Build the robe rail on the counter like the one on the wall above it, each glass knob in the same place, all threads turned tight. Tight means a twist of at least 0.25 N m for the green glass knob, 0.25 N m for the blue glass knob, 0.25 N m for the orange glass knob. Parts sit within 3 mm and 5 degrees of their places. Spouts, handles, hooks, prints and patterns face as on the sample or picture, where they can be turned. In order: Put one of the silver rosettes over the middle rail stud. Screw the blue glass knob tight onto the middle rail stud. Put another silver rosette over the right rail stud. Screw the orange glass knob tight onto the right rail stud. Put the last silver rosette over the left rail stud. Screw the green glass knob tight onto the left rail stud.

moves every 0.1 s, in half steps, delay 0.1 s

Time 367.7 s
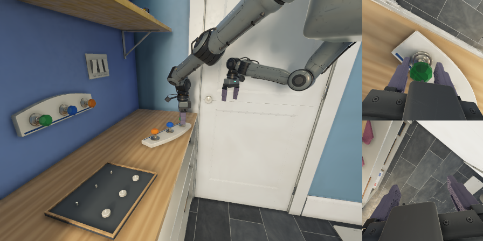C520 R577560521500600500583500556094e639519456 L502587488500600500518500402049e523490419

L500498500500396500500
L500500500500396500500
L500500500500394500500
L500500500500394500500e518536478
L500502500500396500500
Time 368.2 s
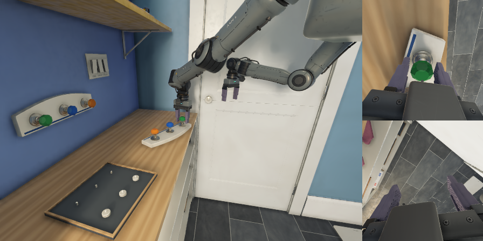C520 R577560521500600500583500556094e639519456 L502587488500600500593500463049e524497414

L502502499500396500500
L500500500500396500500
L500500500500394500500
L501500502500396500500
L501500502498396501500
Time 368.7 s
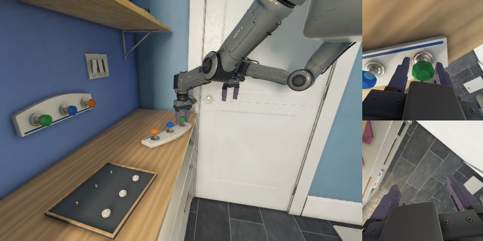C520 R577560521500600500583500556094e639520456 L502587488501600500581499559049e531505409

L501500502498396501500
L500502500501396502500
L500500500501396502500
L500500500500396500500
L499500503500396500500
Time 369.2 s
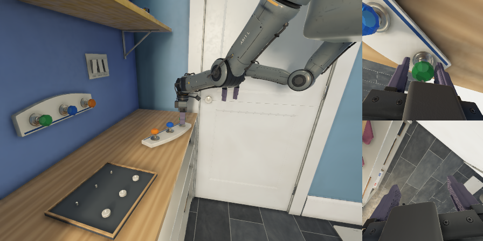C520 R577560520500600500583500556094e639520456 L502587488500600500493500600049e539509409

L498500501498396501500
L500500500498396501500
L498500501499396503500e513492515
L500500500499396503500
L499498498500396500500
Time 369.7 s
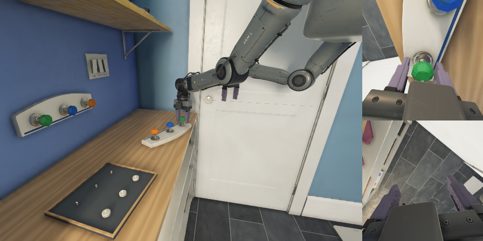C520 R577560521500600500583500556094e639520456 L502587488500600500412500547049e544507413

L501498502500396500500
L498500501498396501500
L498500501498402501500
L500500500500440500500
hold
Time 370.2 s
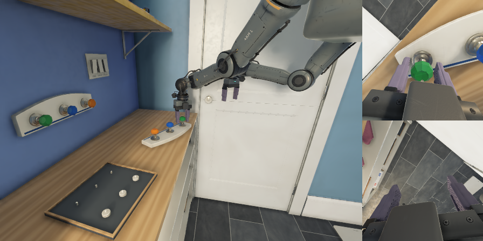C520 R577560521500600500583500556094e639520456 L502587488500600500412500452049e546500422

hold
hold
L500500500500500500478
hold
hold
hold
